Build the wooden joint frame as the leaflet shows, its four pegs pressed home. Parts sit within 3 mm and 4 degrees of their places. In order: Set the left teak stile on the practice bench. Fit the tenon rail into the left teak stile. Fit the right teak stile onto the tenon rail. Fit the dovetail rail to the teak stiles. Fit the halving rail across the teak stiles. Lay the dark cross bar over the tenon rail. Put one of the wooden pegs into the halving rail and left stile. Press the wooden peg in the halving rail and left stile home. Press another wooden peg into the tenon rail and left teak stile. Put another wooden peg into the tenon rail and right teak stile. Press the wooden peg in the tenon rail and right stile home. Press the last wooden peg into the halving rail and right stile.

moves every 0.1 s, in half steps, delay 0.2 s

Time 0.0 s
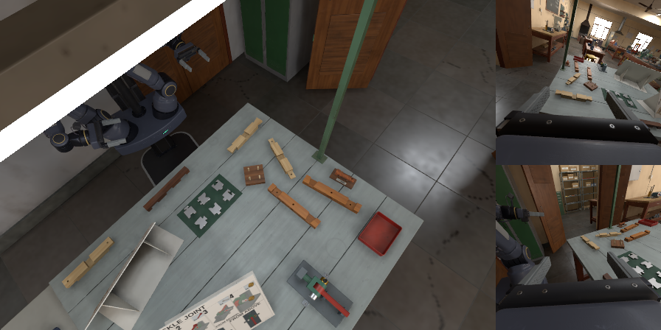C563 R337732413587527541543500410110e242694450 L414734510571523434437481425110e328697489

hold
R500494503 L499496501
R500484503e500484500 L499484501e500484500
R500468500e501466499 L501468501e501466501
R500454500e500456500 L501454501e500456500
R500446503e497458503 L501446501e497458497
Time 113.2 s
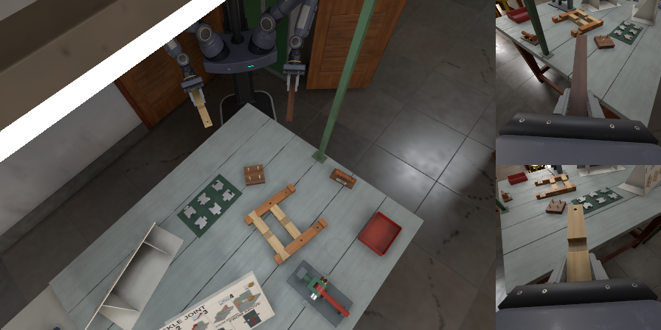C563 R410771478529563428407500462040e351686567 L532771494489563423401500514030e563683593

B491515500
B495508500
B500505500
B505510500
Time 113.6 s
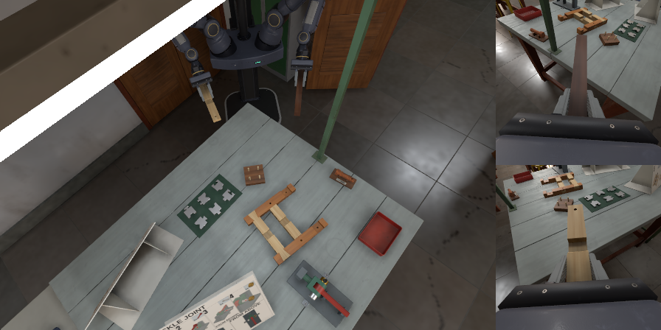C563 R419771485529563428407500462040e360686573 L541771501489563423401500514030e572683600

B509521500
B513533500
B516542500
B520550500
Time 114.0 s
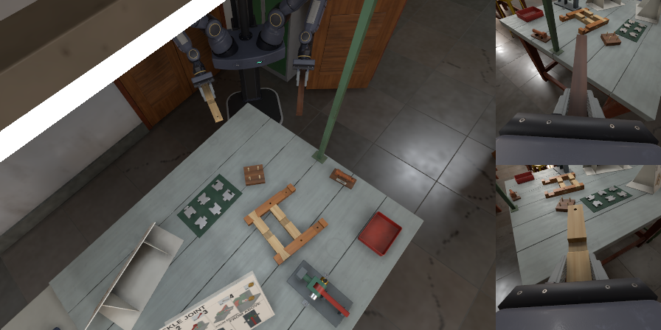C563 R423771484530563428408500462040e365686573 L544770500490563423401501514030e577683599

B523557499
B525562499
B525563500
B525564500
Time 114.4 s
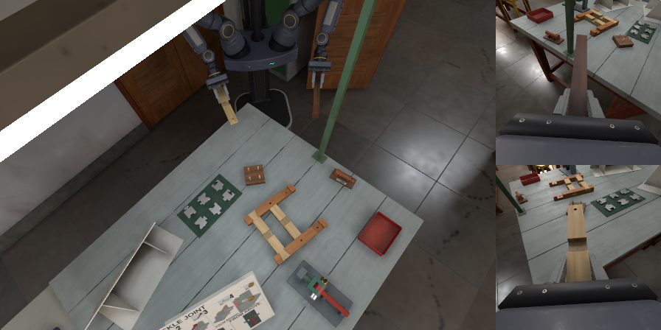C563 R444771479529563428407500462040e386686568 L565770495490563423401500514030e597683594

B525563500
B523559500
B522554500
B518546499
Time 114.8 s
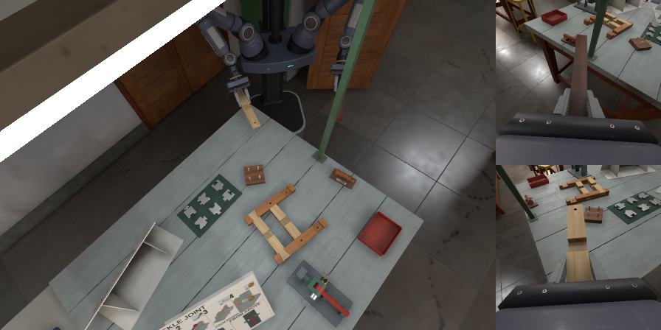C563 R472771472529563428407500462040e413686561 L593771488489563423401500514030e624683587

B515538499
B510527500
B507517500
B503508499
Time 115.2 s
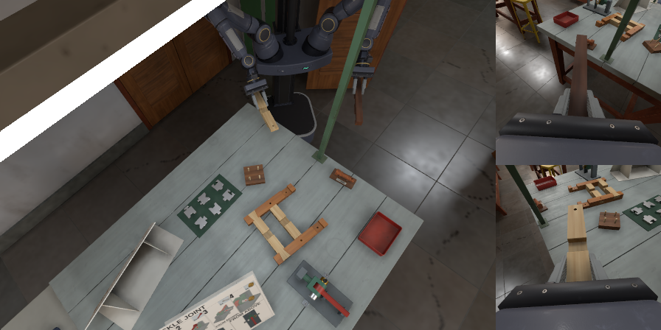C563 R493771467529563428407500462040e433686556 L614771482489563423401500514030e645683582

B503505496
B506510491
B512517484
B516524477
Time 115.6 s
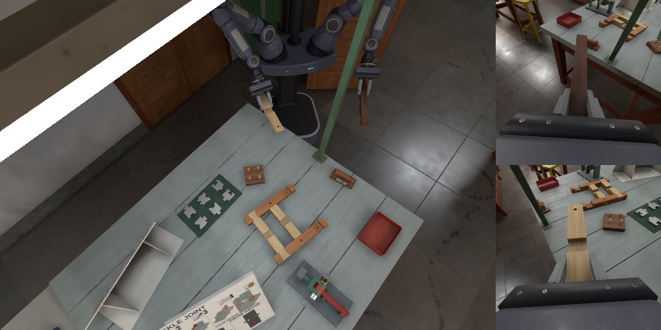C563 R497771466529563428407500463040e438686555 L618770481489563423401500514030e650683580

B520530472
B524536466
B529541461
B532545457
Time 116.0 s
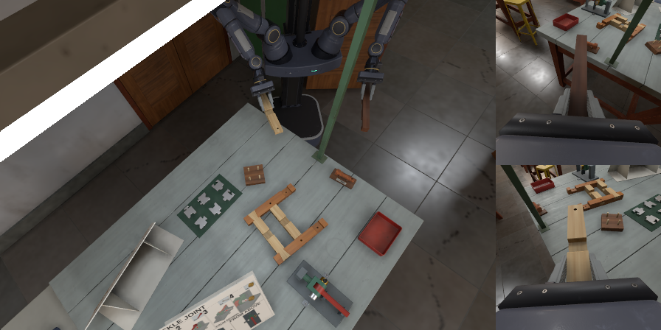C563 R498771464525563427405500468040e446686556 L620771471484563424402500520030e659683568

B535549453
B539555447
B541557445
B541558444
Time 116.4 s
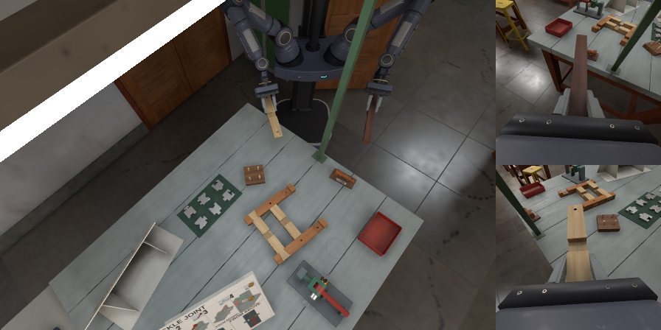C563 R501771459515563424402500480040e460686557 L623771452475563426405500532030e673683543

B543560443
B543561442
B544561441
B543560442
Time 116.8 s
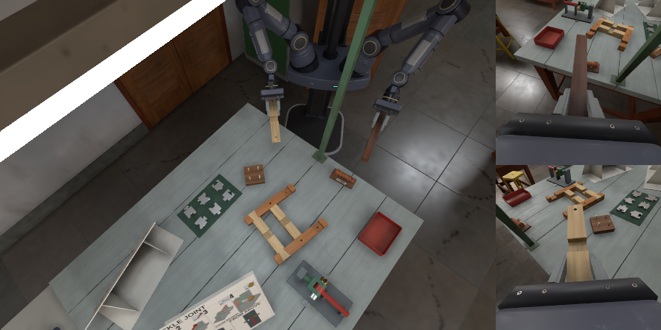C563 R505771453503563423400500496040e480686556 L624771425464563432412500547030e688683508

B542559443
B541557445
B539555448
B536551451
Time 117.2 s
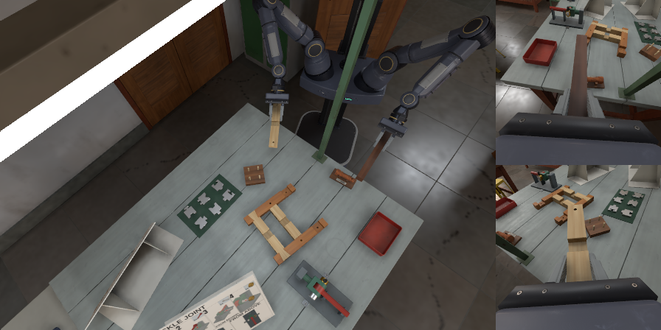C563 R507771445490563423401500513040e500686551 L620771398453563439421500561030e697683469

B533548454
B529541461
B526537465
B521531471
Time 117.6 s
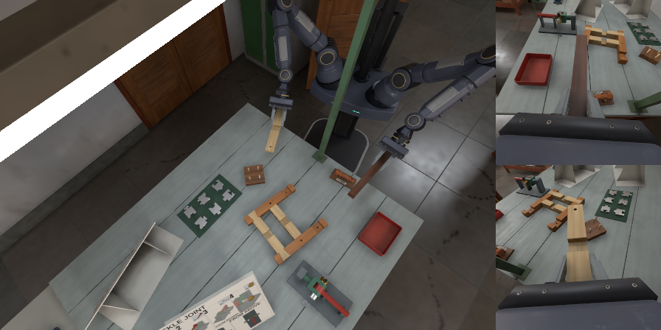C563 R508771438479563426404500527040e516686545 L613771376445563446430500572030e699683436

B516525477
B512518483
B508512488
B504505494
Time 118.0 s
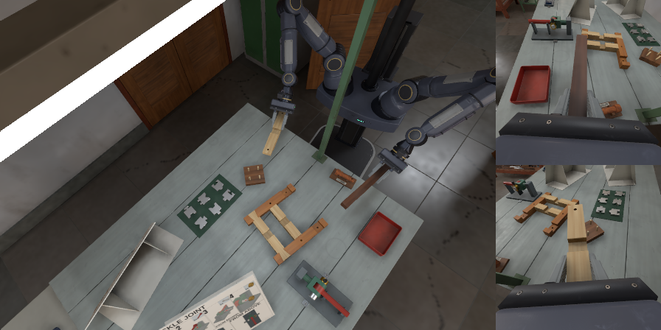C563 R508771434473563428406500535040e525686540 L608771363440563451437500577030e698683415

B507506490
B518514475
B532523457
B542529445
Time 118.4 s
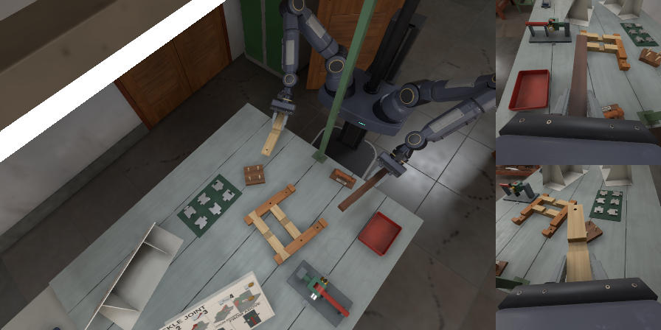C563 R508771434471563428407500538040e528686538 L605770360439563453439500579030e697683409

B545532440
B544531441
B539527448
B528520462
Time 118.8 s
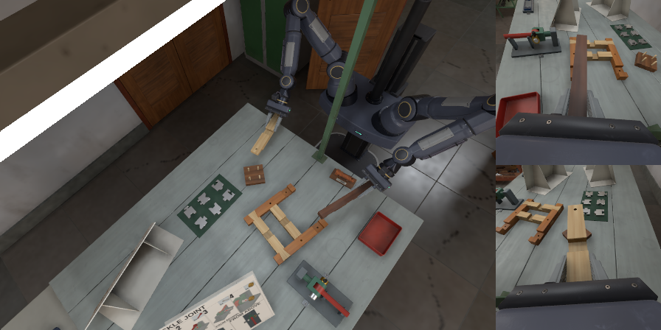C563 R498771433461563433414500551040e533686534 L584771346432563462451500587030e682683381

B515511479
hold
hold
hold
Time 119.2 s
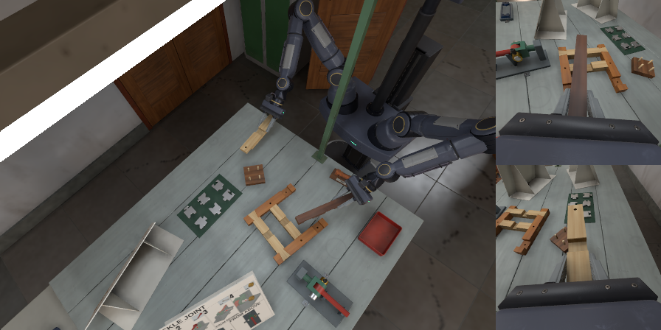C563 R491771434453564439420500560040e537686531 L565771338429563470462500592030e668683362

hold
hold
hold
hold
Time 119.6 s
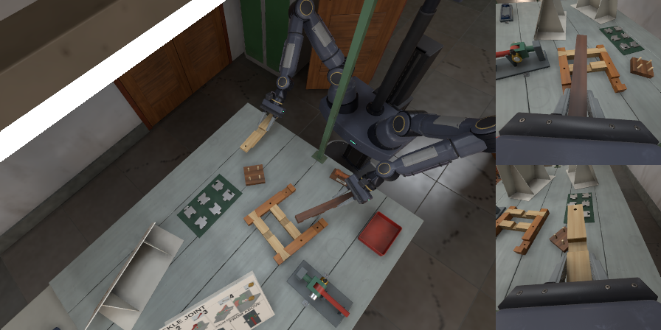C563 R491771435453563438420500561040e537686531 L566771338428563470462500592030e667683362

R507500493500496500500
R512504479500490500500
R520510456499482501500
R530514437499474501500
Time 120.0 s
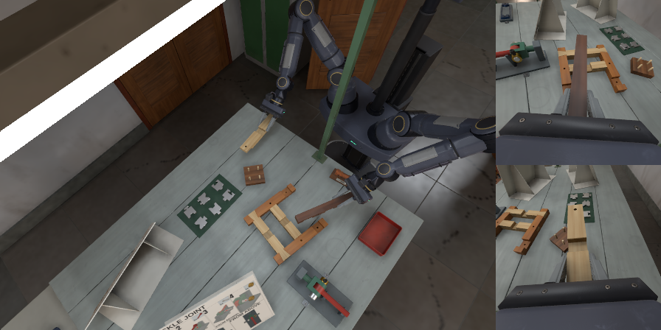C563 R491771434454563438420500560040e537686530 L566771338428563470462500592030e667683362

R537516424500468500500
R542518416500464500500
R543520411500462500500
R542520413499462501500
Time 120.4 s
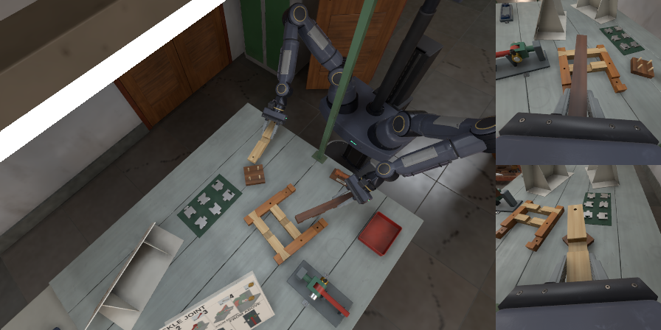C563 R496774422465563431411500545040e529690525 L566771338429563470461500592030e667683362

R544518414499462501500
R544518417500464500500
R544518414499464499500
R544520414500462500500
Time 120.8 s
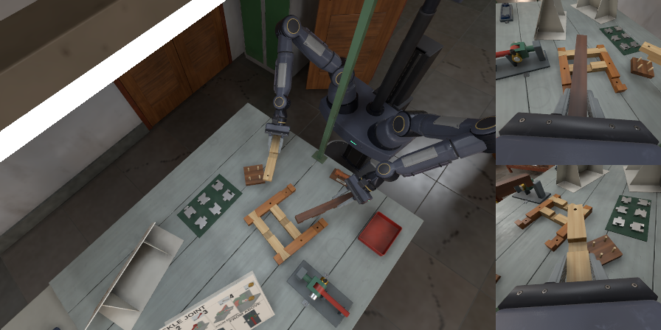C563 R505779404485563424402499519040e522693510 L566771338429563470461500592030e667683362

R542520419500462500500
R544518417499464501500
R544520417499464501500
R544522417500462500500
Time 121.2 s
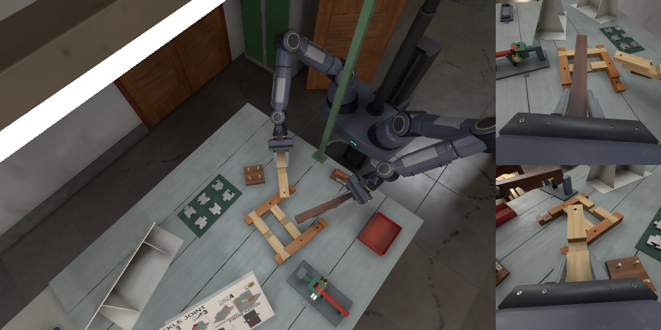C563 R513783386506563423400500492040e520694489 L566771338429563470461500592030e667683362

R541520420500464500500
R542520419499464499500
R539518421497464500500
R538522423499464501500
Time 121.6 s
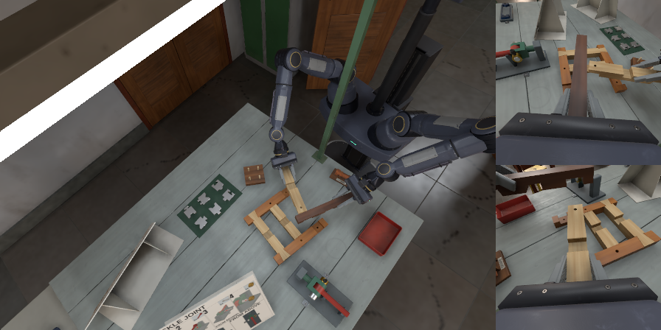C563 R522788368527564427406500466040e521700469 L566771338429563470461500592030e667683362

R533528434499470501500
R526534453500478500500
R514532477499490499500
R504528493
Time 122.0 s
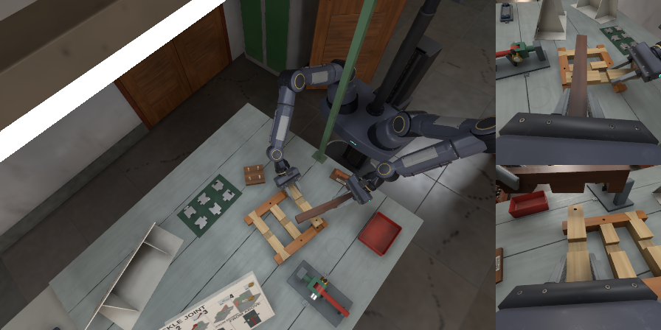C563 R530794352544564436418500443040e524712451 L566771338428563470461500592030e667683362

R499514501497500500500
R500504503
R500498503
hold
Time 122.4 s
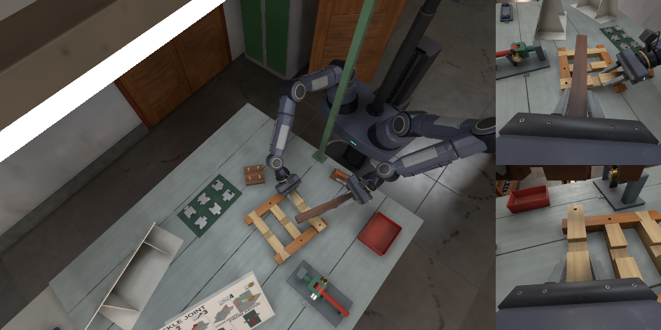C563 R531800348547563438421500439040e524719447 L566771338428563470462500592030e668683362

hold
hold
hold
R499496504
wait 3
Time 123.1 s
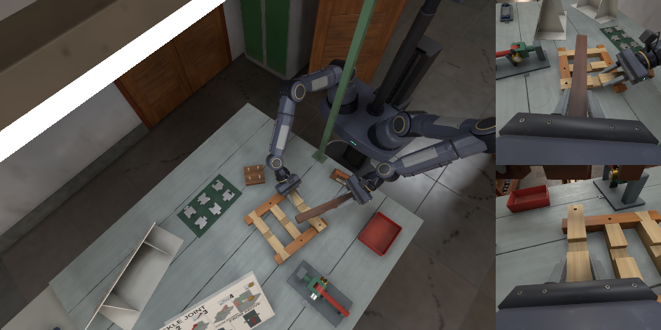C563 R531800348547563438421500439040e524719447 L566771338428563470461500592030e668683362

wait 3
R499504504
R497510506501500499500
hold
hold
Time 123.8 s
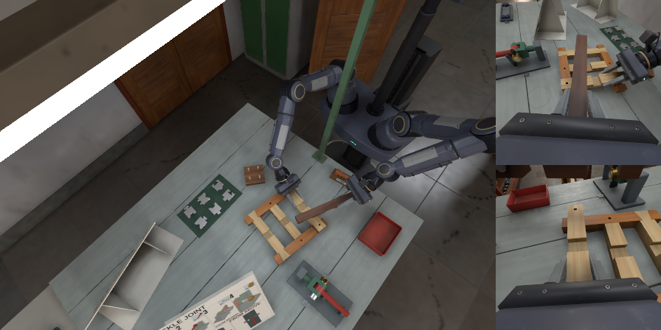C563 R531800349547563438421500439040e524719447 L566771338428563470461500592030e667683362

hold
R501500504
R500502503
hold
hold
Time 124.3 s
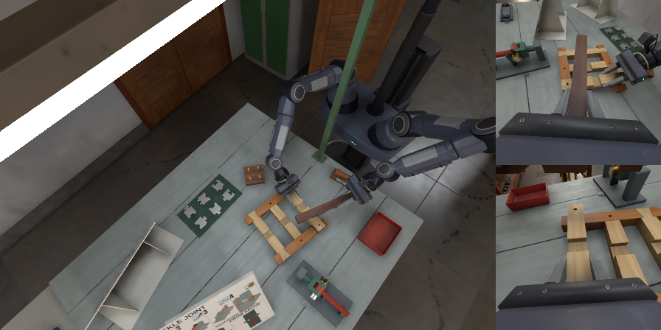C563 R531801349547563439421501439040e524720447 L566771338428563470461500592030e667683362

hold
R503500503
R503504503
R501508504
R500510503
R500506503
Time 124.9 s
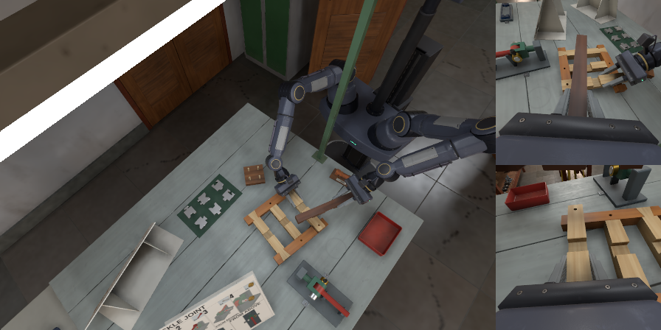C563 R531802349547563439421501439040e524721446 L566771338428563470461500592030e667683362

hold
hold
R500502503
R500506503
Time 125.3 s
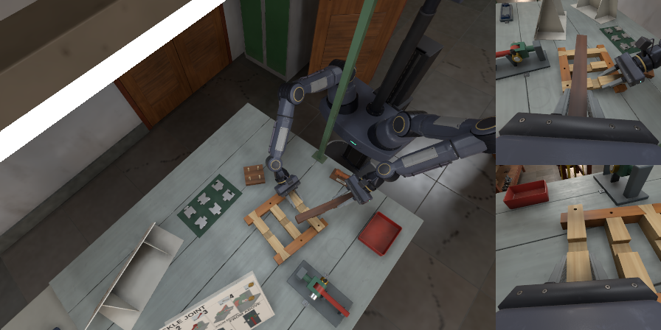C563 R531804349547563439421501439040e523722446 L566771338428563470461500592030e667683362

R500510503
R500510503
R501514501
R501516501
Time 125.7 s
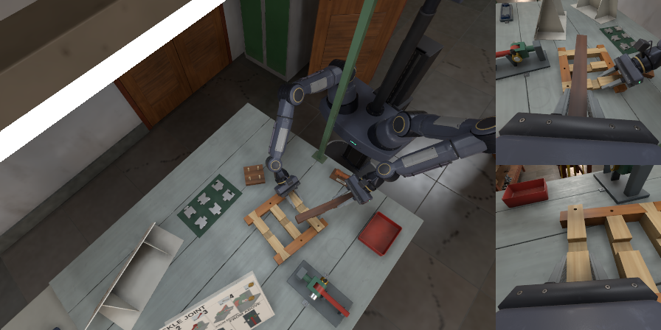C563 R530806349547563439421501439040e523723446 L566771338428563470461500592030e667683362

R501514501
R500510503
R500506503
hold
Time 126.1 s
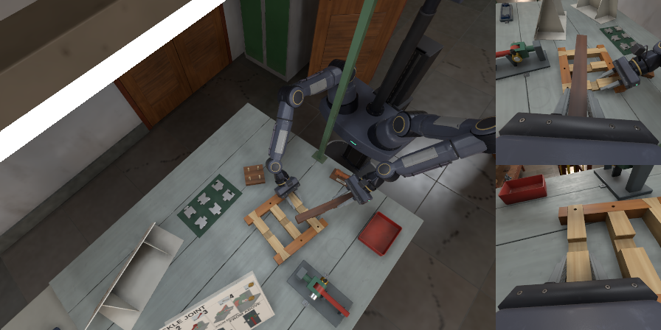C563 R531809349547563439421501439040e523725445 L566771338428563470461500592030e667683362

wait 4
R500502503500500500516
hold
hold
hold
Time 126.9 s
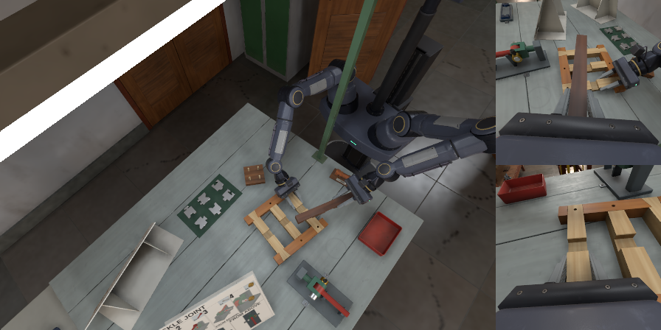C563 R531809349547563438421500439040e523726445 L566771338428563470461500592030e667683362

hold
hold
R501490504 L500498503
R499480507 L496500501
R493460513 L490504502500498500500
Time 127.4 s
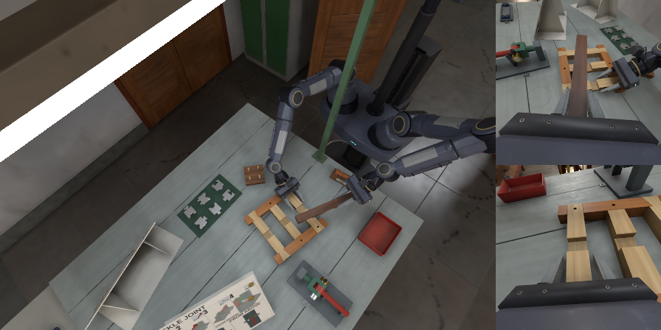C563 R530810349547563439421500439056e523726445 L566771338428563470461500592030e667683362

R486438520 L484506502
R478426534500504500504 L476508502499496501500
R470432554500514500500e484436563 L470512499499494501500
R465446569497526500500 L462516499500494500500
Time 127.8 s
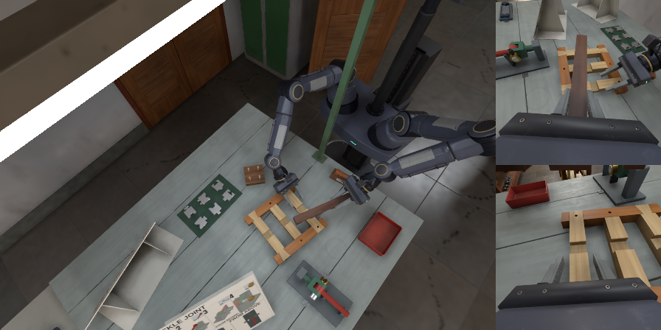C563 R528800352547563438420500440056e523720448 L563772338429563469460500592030e665684360

R465462574497532500500 L456520499500492500500
R465472577497534500500 L453522500499492501500
R466474578499536499500 L453522497499492501500
R466474578499536499500 L452522495499492501500
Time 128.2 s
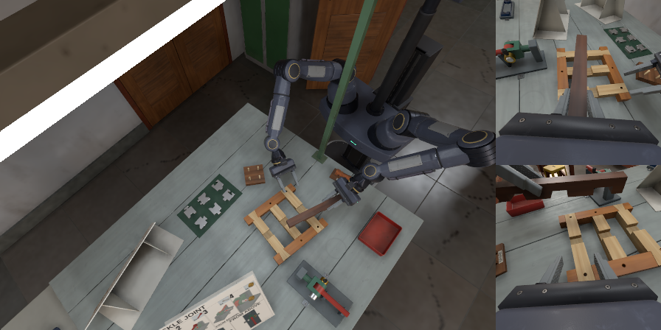C563 R521791365534562430410499456060e519707464 L555776337431563466456500590030e658689353

R466474581497538500500 L450522497500490500500
R465476580497536500500 L450522500500492500500
R465476580499536501500 L452522498499492501500
R466476578499536501500 L452524495499492501500
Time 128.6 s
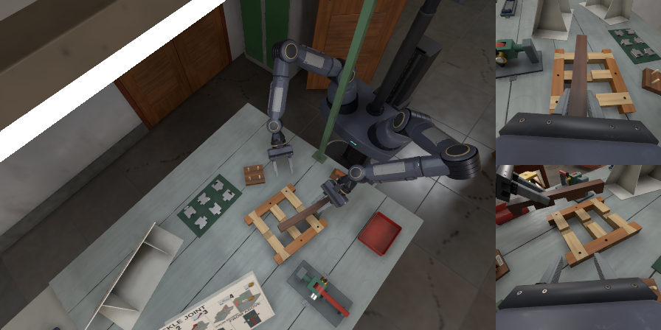C563 R514786382514561422402499481060e518699483 L544782336433563461450500587030e647697347

R465474580497536500500 L450524497499492501500
R465474580497536500500 L450522497500492500500
R465476580497536500500 L452522498500492500500
R466476581497536500500 L453522497499492501500
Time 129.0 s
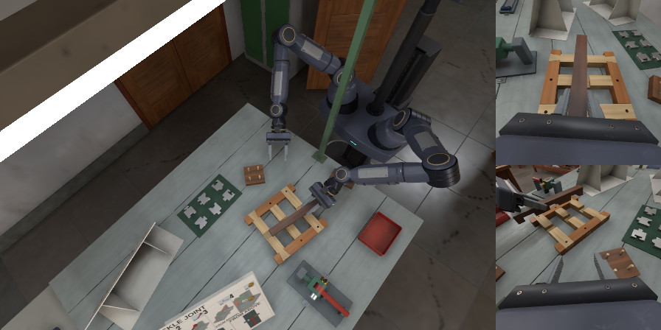C563 R507780398493560420400499507060e518698504 L534787335435563457445500584030e636705343

R465474583497538500500 L456522497499492501500
R465474583497538500500 L465524496500492503500
R466476581497536500500 L477526498
R468476577497534500500 L490526499
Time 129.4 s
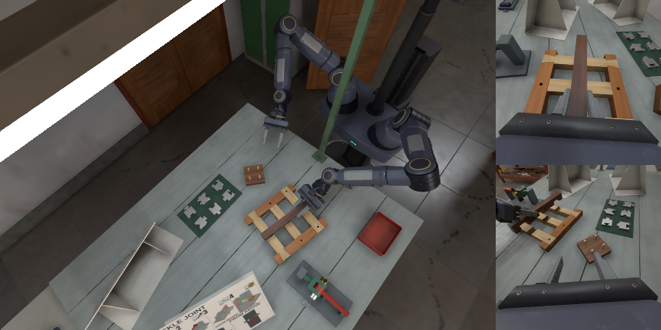C563 R499775415472559424406499534060e521701525 L524792334438563454440500580030e625712343

R472478570497532500500 L497522500
R479482557497526500500 L501518501
R485488541499518501500 L503512500
R492492523500510500500 L503506500
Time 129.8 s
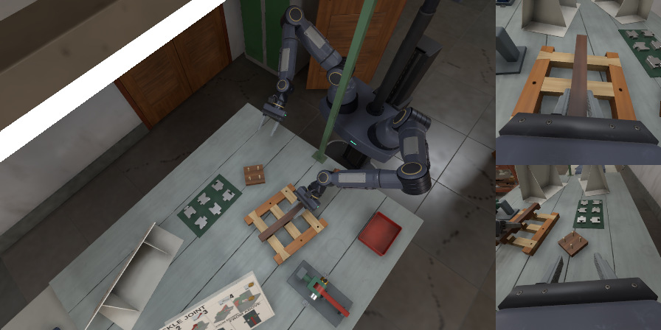C563 R493771431455557432417500555060e529701538 L521798334438563453439500580030e620718342

R497496509500504500500
hold
hold
hold
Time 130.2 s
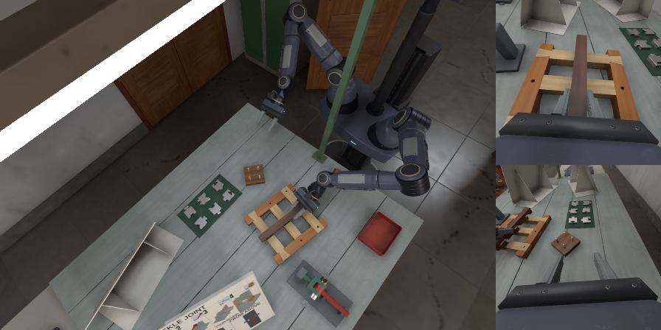C563 R491770435450557435420500560060e532700542 L521799334438563453439500580030e620719341

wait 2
R504500499 L503496500
hold
R506498500
hold
R503498500
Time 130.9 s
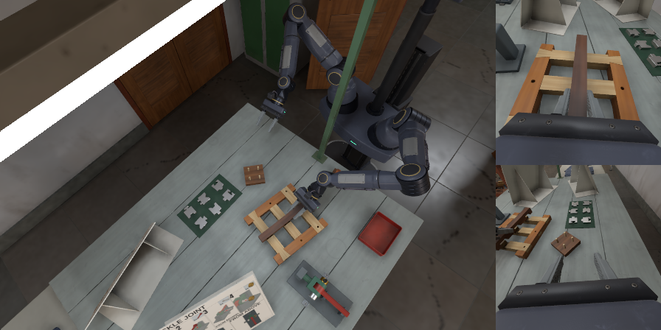C563 R491770435450557434420500560060e532700542 L521799334438563453439500580030e620719341

hold
hold
hold
hold
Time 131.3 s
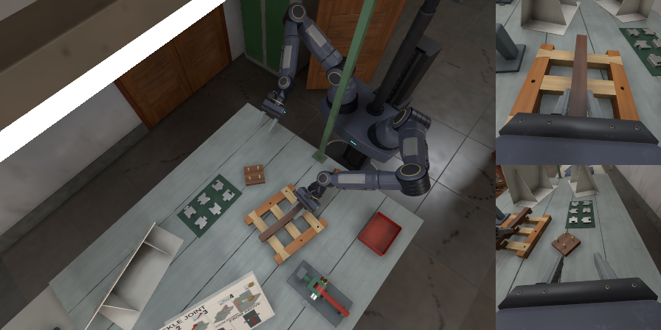C563 R491770434450557435420500560060e532700541 L521799334438563453439500580030e620719341

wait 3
L501504501
L501510504499500499500
L501510501
L501502501500500500500
hold
